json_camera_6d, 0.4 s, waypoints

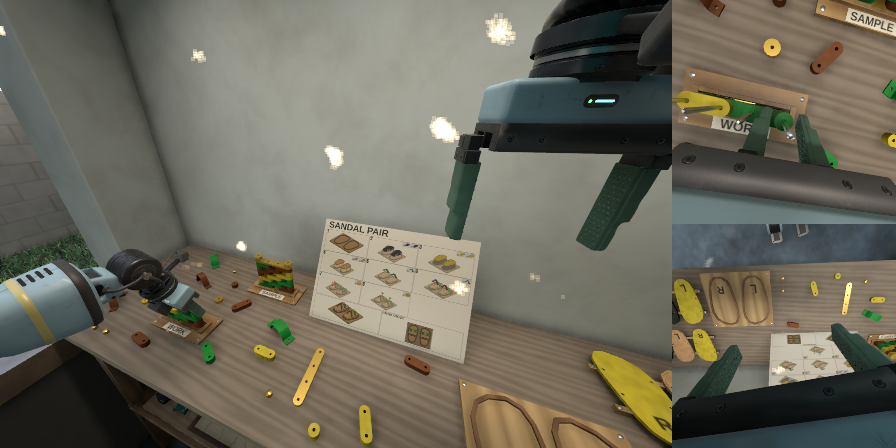R 178 5 214, 0 90 43, -99 -7 15, 110. L -386 235 611, 13 68 72, 94 15 -31, 31. Base. Camera 548, 0 -90 -43
{"right": {"position": [0.178, 0.005, 0.214], "rotation": [-0.163, 0.421, -0.892, -0.987, -0.070, 0.147], "gripper": 0.110}, "left": {"position": [-0.386, 0.235, 0.611], "rotation": [0.320, -0.715, 0.622, 0.938, 0.147, -0.313], "gripper": 0.031}, "base": [0.000, 0.000, 0.000]}

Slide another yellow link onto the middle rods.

{"right": {"position": [0.178, 0.005, 0.214], "rotation": [-0.163, 0.421, -0.892, -0.987, -0.070, 0.147], "gripper": 0.110}, "left": {"position": [-0.387, 0.229, 0.604], "rotation": [0.320, -0.715, 0.622, 0.938, 0.147, -0.313], "gripper": 0.029}, "base": [0.000, 0.000, 0.000]}
